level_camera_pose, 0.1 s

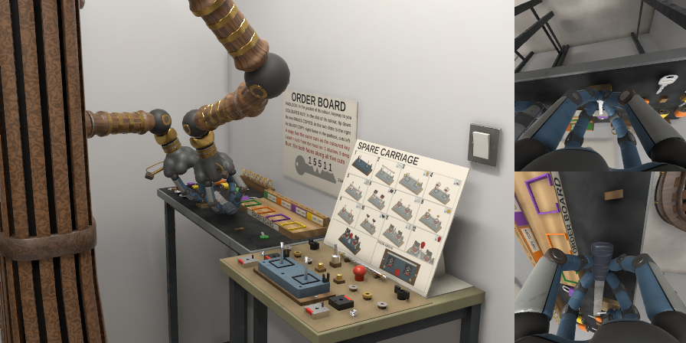R -92 553 1919, 30 93 20, -89 21 40, 36, tips 0 -30 175, 26 8 175, 4 26 177, -25 -6 176. L -191 561 2049, 43 90 13, -82 32 49, 10, tips 0 9 179, 11 -2 179, 0 -20 180, -21 0 179. Base. Camera 598, 0 23 97, 100 0 0
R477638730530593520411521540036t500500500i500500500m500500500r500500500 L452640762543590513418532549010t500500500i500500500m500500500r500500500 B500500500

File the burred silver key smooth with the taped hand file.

R477638730530593520411520540021t501518490i481476489m482476484r520521488 L452641762542590513418532548000t500487492i478502486m500522487r521499488
